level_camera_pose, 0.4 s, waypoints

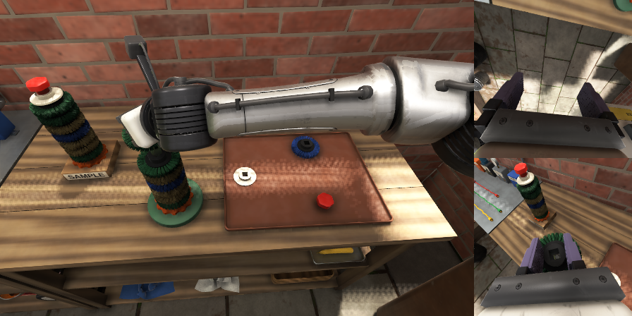R -173 277 327, -63 50 59, 68 0 73, 37. L -409 234 67, 0 100 0, 100 0 6, 94. Camera 580, 0 77 64, 100 0 0
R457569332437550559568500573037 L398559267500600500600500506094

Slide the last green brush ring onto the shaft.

R457571332437550559568500573000
